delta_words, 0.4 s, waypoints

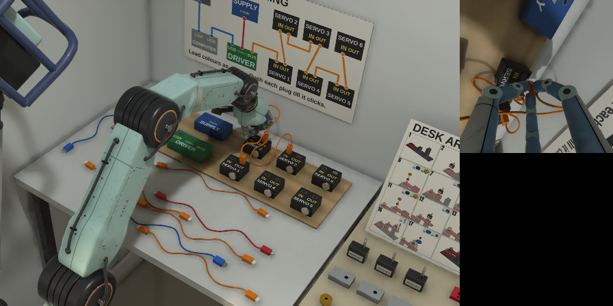R 133 1067 1415, 27 83 49, 46 -56 69, 16, tips 0 -22 146, 12 -5 143, -12 -5 142. Base. Camera 1152, 3 64 77, 100 -5 0

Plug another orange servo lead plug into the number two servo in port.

R left 4 down 5 near 3 tipaway 5 ccw 1 tipright 3 open 10i470496480m529496481
